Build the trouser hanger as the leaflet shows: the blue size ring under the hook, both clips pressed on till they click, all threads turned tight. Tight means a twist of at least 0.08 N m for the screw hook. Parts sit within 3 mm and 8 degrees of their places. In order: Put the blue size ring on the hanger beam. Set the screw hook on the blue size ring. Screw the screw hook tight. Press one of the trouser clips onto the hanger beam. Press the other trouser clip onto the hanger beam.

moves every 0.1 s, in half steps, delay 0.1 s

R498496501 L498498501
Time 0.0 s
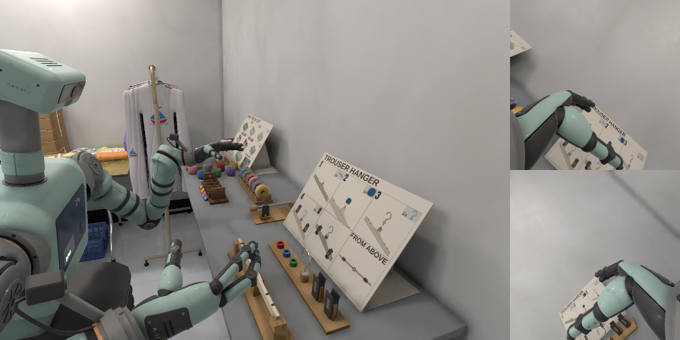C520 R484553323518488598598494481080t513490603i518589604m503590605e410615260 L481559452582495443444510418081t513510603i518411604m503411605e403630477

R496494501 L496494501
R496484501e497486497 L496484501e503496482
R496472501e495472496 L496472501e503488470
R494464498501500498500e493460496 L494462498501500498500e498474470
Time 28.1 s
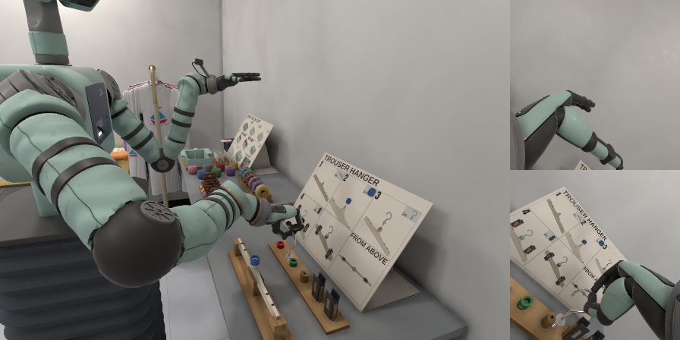C520 R521594396541590512587457523000t515531590i516544592m505538554e464546315 L495508492582495443443510418081t513510603i518411604m503411605e416581494

R432458488
R434476488498502501500
R440490488
R454502490e485506490
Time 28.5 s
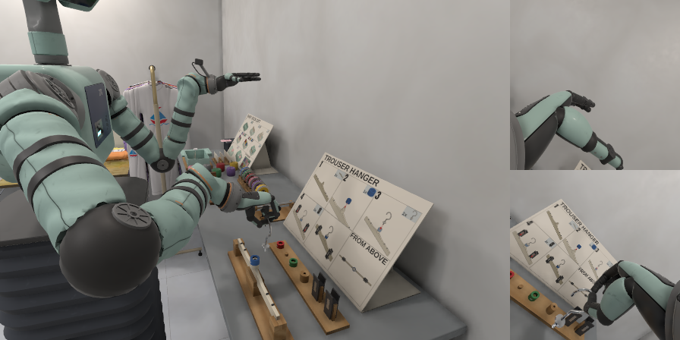C520 R507586393542590510588457520000t515531590i516544592m505538554e460544310 L495508492582495443443510418081t513510603i518411604m503411605e416581494

R469508494
R485510498
R496508501
hold
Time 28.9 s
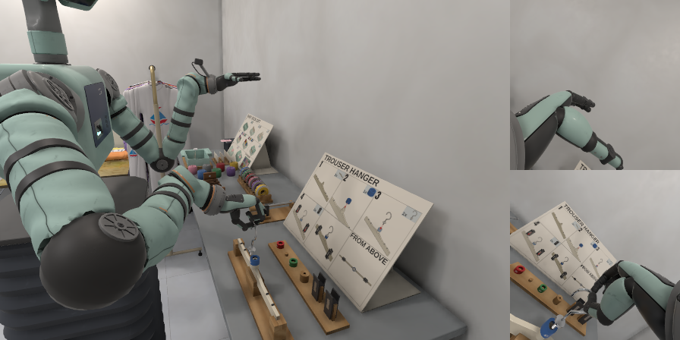C520 R500587391542590509588457520000t515531590i516544592m505538554e457545308 L495508492582495443443510418081t513510603i518411604m503411605e415580494

R498500501
hold
hold
R496496499504498491500
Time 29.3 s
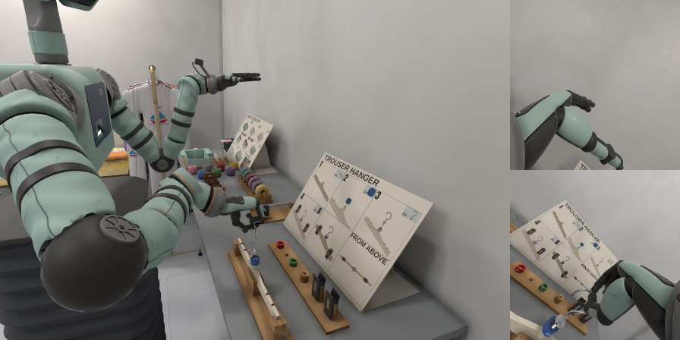C520 R500588391541591509588457520000t515531590i516544592m505538554e457546308 L495508492582495443443510418081t513510603i518411604m503411605e415580494

R494498500506498484500
R496502499503498489500
R500504500
hold
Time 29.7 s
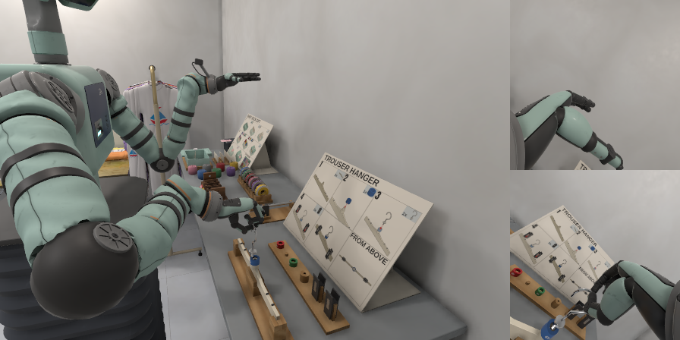C520 R500588391548587512585451520000t515531590i516544592m505538554e455547308 L495508492582495443443510418081t513510603i518411604m503411605e415580494

hold
hold
hold
hold
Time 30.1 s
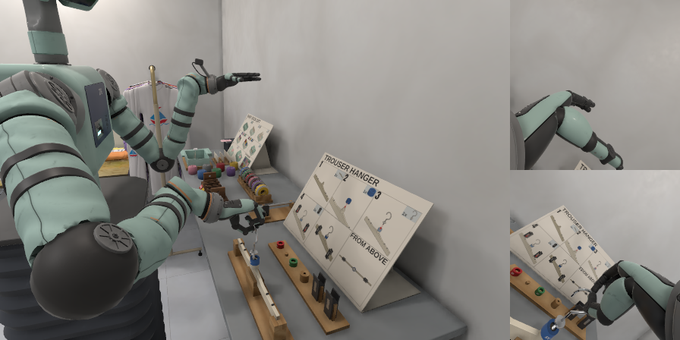C520 R500589391548587512585451520000t515531590i516544592m505538554e455547308 L495508492582495443443510418081t513510603i518411604m503411605e415580494

R499496502500498500500
hold
hold
hold
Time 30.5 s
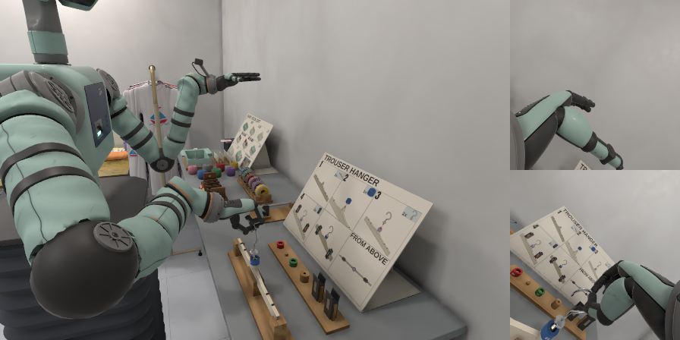C520 R500589391548587513584451521000t515531590i516544592m505538554e455547308 L495508492582495443443510418081t513510603i518411604m503411605e415580494

R500498500
R502500499499498498500
R500500500
R499500498
